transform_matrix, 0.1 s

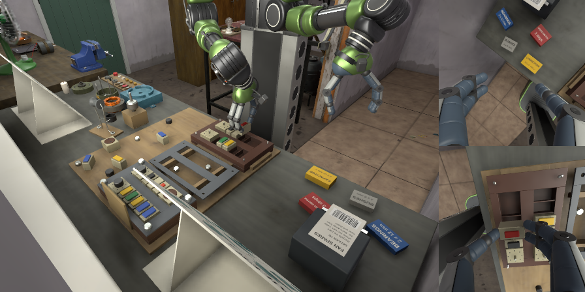R 280 104 96, 0 0 -100, 99 -16 0, 38, tips 0 -28 145, 12 27 146, -12 27 146. L 232 396 216, 17 27 -95, 38 -90 -19, 80, tips 0 49 146, 12 -48 147, -12 -48 147. Base. Camera 941 479 558, -66 -48 -59, -57 82 -3
right matrix: 0.164 0.986 0.002 0.280 0.986 -0.164 -0.002 0.104 -0.001 0.002 -1.000 0.096; gripper: 0.038; thumb: 0.000 -0.028 0.145; index: 0.012 0.027 0.146; middle: -0.012 0.027 0.146
left matrix: 0.908 0.385 0.168 0.232 0.334 -0.904 0.267 0.396 0.255 -0.186 -0.949 0.216; gripper: 0.080; thumb: 0.000 0.049 0.146; index: 0.012 -0.048 0.147; middle: -0.012 -0.048 0.147
base: 0.000 0.000 0.000

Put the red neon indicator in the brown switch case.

right matrix: 0.164 0.986 0.004 0.281 0.986 -0.164 0.006 0.103 0.006 0.003 -1.000 0.091; gripper: 0.023; thumb: 0.000 -0.019 0.142; index: 0.012 0.018 0.144; middle: -0.012 0.019 0.144
left matrix: 0.907 0.385 0.169 0.232 0.334 -0.904 0.267 0.396 0.256 -0.186 -0.949 0.216; thumb: 0.000 0.048 0.146
